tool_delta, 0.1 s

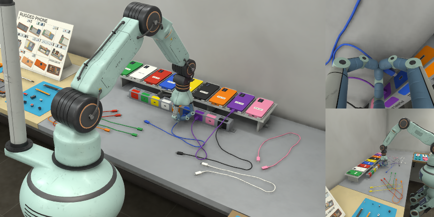R 72 1000 1525, -4 100 -4, 53 5 85, 2, tips 0 -12 131, 7 3 132, -8 2 132. Base. Camera 1019, 0 53 85, 100 0 0

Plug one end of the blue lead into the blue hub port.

R501501501500500501498t500500499i494498496m505500497
